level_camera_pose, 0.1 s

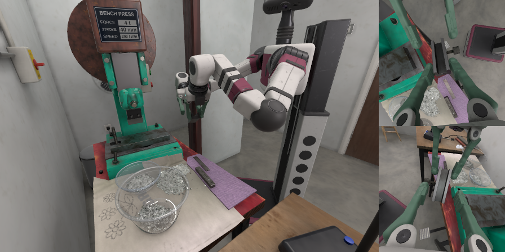R -3 234 718, 20 50 -84, -97 0 -23, 58. L 14 231 649, -10 91 41, 97 0 23, 32. Camera 393, -2 40 92, 100 4 0
R499558429520550416403500477058 L503558412490591541597500523032

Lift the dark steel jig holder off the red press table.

R500558429520550416403500477058 L503558413490590542597500523000
